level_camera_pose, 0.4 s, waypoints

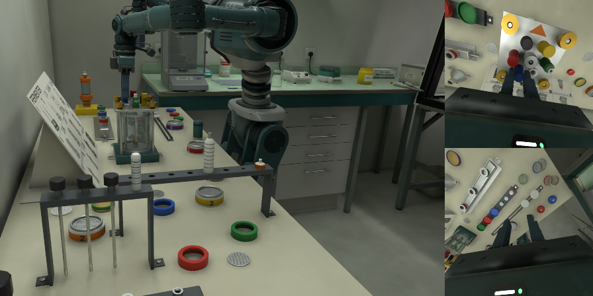R -354 119 1717, 0 100 0, 23 0 97, 34. L -301 237 1211, -3 100 -1, 33 0 -94, 18. Base. Camera 449, 2 32 95, 100 -5 0
R411530679500600500523500597034 L425559553497600499533500406018 B500500500

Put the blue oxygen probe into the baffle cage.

L425564553499600499533499405000
